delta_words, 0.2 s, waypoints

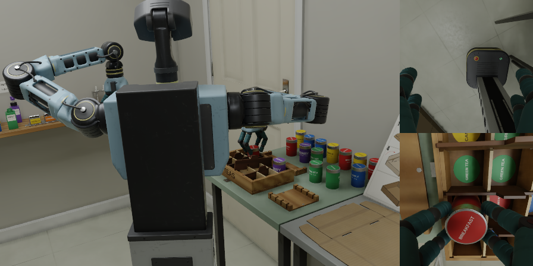R 179 574 1489, 1 100 0, -89 1 -46, 33, tips 19 -25 130, 19 25 131, -19 23 131, -19 -23 131. L -311 356 1363, 0 100 0, 100 0 -5, 112, tips 19 66 131, 19 -66 131, -19 -66 131, -19 66 131. Base. Camera 649, -2 31 95, 100 7 0

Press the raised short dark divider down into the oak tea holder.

R up 10 open 12t500494500i500506500m500507500r500493500 L right 0 B500500500
